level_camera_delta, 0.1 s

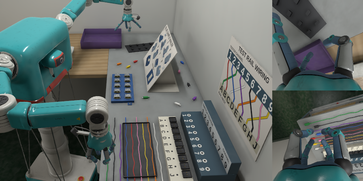R -112 703 580, -1 100 1, 83 0 56, 33, tips 0 -23 123, 22 0 123, 0 23 123, -23 0 123. L -50 707 1780, 1 100 0, 29 -1 -96, 40, tips 0 27 111, 96 0 108, 0 -27 111, -96 0 108. Base. Camera 870, 1 58 82, 100 -2 0

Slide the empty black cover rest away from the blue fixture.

R500500500500500500501t500500500i500500500m500500500r501500500 L497495501500500500499t500500500i499500501m500500500r501500501 B500500500
